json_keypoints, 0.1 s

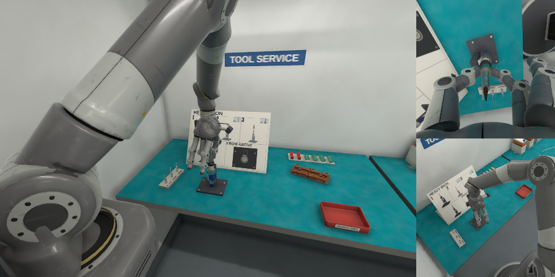R 596 -81 163, 0 0 -100, -94 34 0, 17, tips 0 -22 174, 30 95 176, 0 18 177, -30 95 176. Base. Camera -97 -284 590, 87 26 -43, 26 -96 -5
{"arm": {"points": [596.3, -81.2, 282.7, 612.9, -87.3, 162.6, 578.5, -75.1, 162.8], "thumb": [0.0, -21.6, 174.4], "index": [30.3, 94.7, 176.3], "middle": [0.0, 18.2, 176.7], "ring": [-30.3, 95.4, 176.3]}, "base": [0.0, 0.0, 0.000]}

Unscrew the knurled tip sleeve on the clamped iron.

{"arm": {"points": [595.1, -83.0, 283.6, 607.6, -85.5, 163.6, 583.3, -79.6, 163.6], "thumb": [0.0, -22.6, 174.4], "index": [30.3, 94.3, 176.5], "middle": [0.0, 18.2, 177.7], "ring": [-30.3, 96.4, 176.3]}}
